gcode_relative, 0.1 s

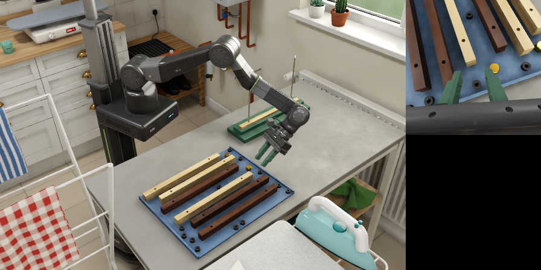R 695 -33 78, -35 -57 -74, -86 52 0, 36. Base. Camera 1261 -1156 1146, -48 64 -60, 82 57 -4

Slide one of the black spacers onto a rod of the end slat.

G91 G1 X-1.4 Y0.4 Z-7.6 A0.0 B0.0 C0.0 S26.6
